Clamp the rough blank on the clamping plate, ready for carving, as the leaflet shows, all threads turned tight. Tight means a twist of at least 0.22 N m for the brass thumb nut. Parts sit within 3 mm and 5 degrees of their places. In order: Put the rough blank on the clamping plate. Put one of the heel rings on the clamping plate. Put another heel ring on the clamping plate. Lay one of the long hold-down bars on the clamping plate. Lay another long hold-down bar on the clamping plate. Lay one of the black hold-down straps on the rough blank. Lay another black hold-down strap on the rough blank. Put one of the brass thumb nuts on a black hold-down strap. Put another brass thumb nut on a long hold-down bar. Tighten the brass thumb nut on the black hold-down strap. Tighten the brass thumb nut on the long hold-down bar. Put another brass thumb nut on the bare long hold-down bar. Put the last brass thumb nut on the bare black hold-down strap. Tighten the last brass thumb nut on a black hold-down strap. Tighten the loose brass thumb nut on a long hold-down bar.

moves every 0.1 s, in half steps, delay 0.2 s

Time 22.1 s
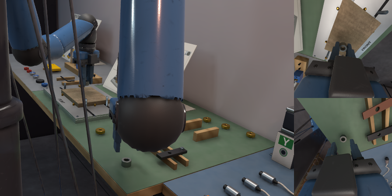C519 R494596431500600500595500532044e503541352 L443590556501600500445500417025e418544481

L460508605503452501500
L467518585502462499500
L478528551502476499500
L492530523
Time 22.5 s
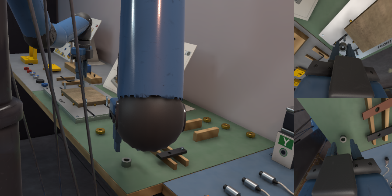C519 R494596431500600500595500532044e503541352 L436591576500600499474499403025e418536496

L498520505501496502500
L500506500
L500500500
hold
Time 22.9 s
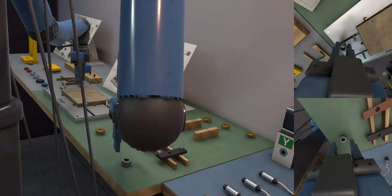C519 R494596431500600500595500532044e503541352 L434596581500600500482500402025e418532503

R500502500
R498514501 L501504502
R500528500 L501508502
R500538500 L501512502
R500542500 L500514500
